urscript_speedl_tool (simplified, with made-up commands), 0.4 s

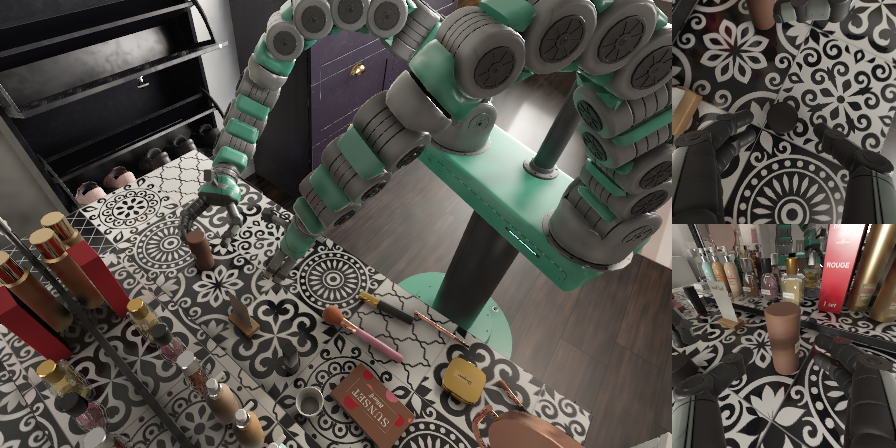R -257 621 520, -13 31 -94, -99 1 14, 67, tips 0 -43 146, 12 41 147, -12 41 147. L -92 634 478, -41 90 13, 30 0 95, 65, tips 0 42 146, 12 -41 147, -12 -40 147. Camera 676, 3 73 68, 100 -4 0

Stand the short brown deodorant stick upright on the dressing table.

right: speedl(in_tool([0.077, 0.000, -0.164, 0.00, 0.00, 0.00]), a=5)
right: rq_move(9)
right: set_thumb([0.000, -0.052, 0.001])
right: set_index([0.000, 0.057, -0.001])
right: set_middle([0.000, 0.056, -0.001])
left: speedl(in_tool([0.016, 0.001, -0.172, 0.00, 0.00, 0.00]), a=5)
left: rq_move(12)
left: set_thumb([0.000, 0.055, 0.001])
left: set_index([0.000, -0.056, 0.000])
left: set_middle([0.000, -0.057, 0.001])
